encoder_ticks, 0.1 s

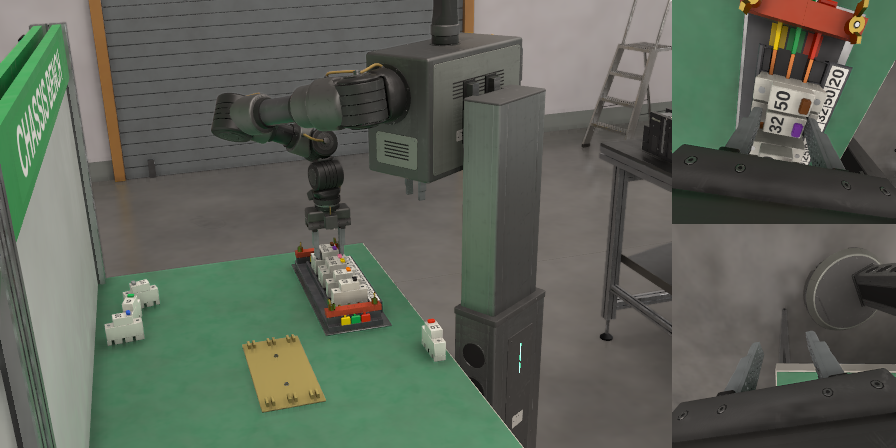R joints 89 38 -121 133 -67 -21 108, 350 -260 142, 0 0 -100, -95 30 0, 54. L joints 81 11 -121 123 -66 -25 -13, 330 122 89, 0 0 -100, -53 -85 0, 54. Torso joints 916. Base. Camera -1059 1468 895, 66 -66 -35, -71 -70 -4
3062,2479,674,3559,1290,1805,3281,54,2969,2177,670,3448,1294,1762,1899,54,916,0,0,2048

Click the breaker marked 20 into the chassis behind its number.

3061,2479,674,3559,1290,1804,3282,54,3017,2180,691,3504,1271,1796,1950,54,916,0,0,2048
